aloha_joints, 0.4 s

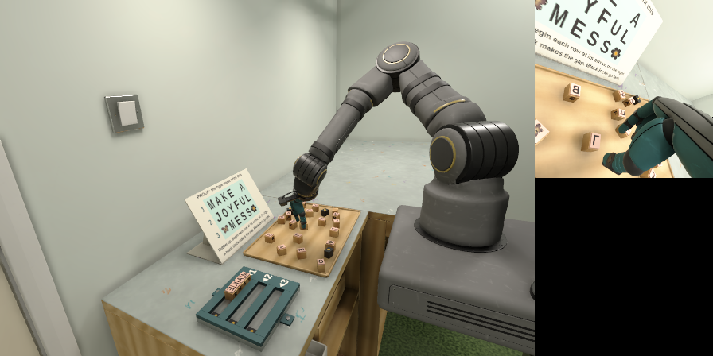R joints 56 50 61 131 72 -66 -58, 425 -70 73, -8 -8 -99, 69 -72 0, 20, tips 13 17 105, 13 62 106, 5 37 62. Torso joints 574. Base. Camera 126 595 452, 49 -81 -31, -87 -49 -7
[0.975, 0.869, 1.060, 2.281, 1.249, -1.156, -1.007, 0.25, 0.013, 0.017, 0.105, 0.013, 0.062, 0.106, 0.005, 0.037, 0.062, 0.574, 0.000, 0.000, 0.000]

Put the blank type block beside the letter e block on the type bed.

[1.258, 0.841, 0.985, 2.197, 1.271, -1.050, -0.974, 0.25, 0.013, 0.018, 0.105, 0.013, 0.062, 0.105, 0.005, 0.037, 0.062, 0.573, 0.000, 0.000, 0.000]
